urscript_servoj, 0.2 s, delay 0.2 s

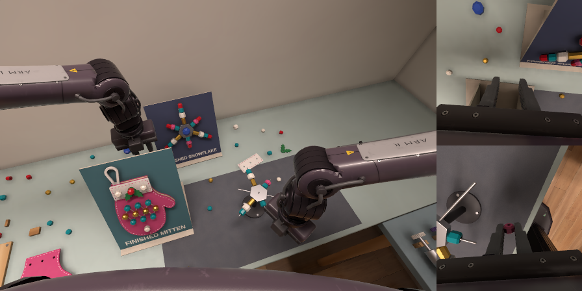R joints 92 43 -125 130 -62 -20 38, 291 -163 889, -1 0 -100, -74 -68 1, 17. L joints 103 45 -124 99 -63 2 -17, 496 246 944, 5 2 -100, 34 -94 0, 32. Torso joints 807. Base. Head 2 54. Camera 129 2 1508, 58 2 -82, 3 -100 0
servoj([1.5991, 0.7573, -2.1814, 2.2638, -1.0844, -0.3456, 0.6708]) # right
rq_move(215) # right
servoj([1.8018, 0.7802, -2.1586, 1.7251, -1.1065, 0.0434, -0.2994]) # left
rq_move(181) # left
set_torso([0.807])
set_base([0.000, 0.000, 0.0000])
set_head([0.0276, 0.9492])

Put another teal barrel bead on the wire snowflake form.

servoj([1.6917, 0.6952, -2.2216, 2.2882, -1.0576, -0.2871, 0.1112]) # right
rq_move(255) # right
servoj([1.7464, 1.1116, -2.1339, 1.7323, -1.0980, -0.0662, -0.6120]) # left
set_base([0.000, 0.000, 0.0001])
